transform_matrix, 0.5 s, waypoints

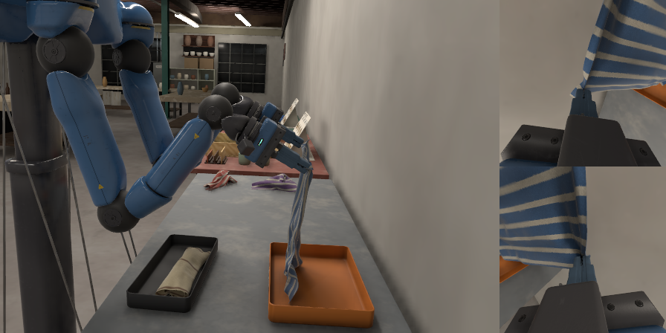R 595 -208 1139, 87 1 -49, 49 0 87, 3. L 594 -10 1159, 87 1 -49, -49 0 -87, 2. Base. Camera 525 -1134 1342, -5 97 -22, 100 6 4
right matrix: -0.007 0.489 0.872 0.595 1.000 0.005 0.005 -0.208 -0.001 0.872 -0.489 1.139; gripper: 0.003
left matrix: 0.004 -0.486 0.874 0.594 -1.000 0.001 0.005 -0.010 -0.003 -0.874 -0.486 1.159; gripper: 0.002
base: 0.000 0.000 0.000

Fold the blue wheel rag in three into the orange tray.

right matrix: 0.000 0.556 0.831 0.633 1.000 0.001 -0.001 -0.208 -0.001 0.831 -0.556 1.107; gripper: 0.006
left matrix: 0.004 -0.553 0.833 0.632 -1.000 0.005 0.007 -0.010 -0.008 -0.833 -0.553 1.127; gripper: 0.000
